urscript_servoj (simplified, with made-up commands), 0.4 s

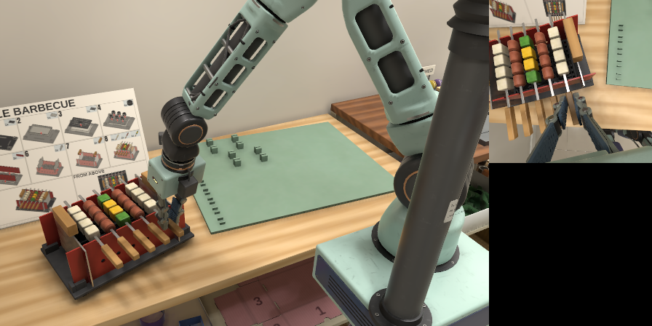R joints -34 28 21 118 -46 29 -104, 373 356 972, 30 8 -95, 27 -96 0, 17. Torso joints 420. Base. Camera -366 534 1575, 76 -37 -53, -43 -90 1
servoj([-0.5970, 0.4829, 0.3701, 2.0613, -0.8086, 0.5015, -1.8163])
rq_move(224)
set_torso([0.420])
set_base([0.000, 0.000, 0.0000])

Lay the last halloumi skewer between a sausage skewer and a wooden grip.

servoj([-0.5984, 0.4837, 0.3688, 2.0619, -0.8103, 0.5003, -1.8141])
rq_move(212)
set_base([0.000, 0.000, -0.0001])
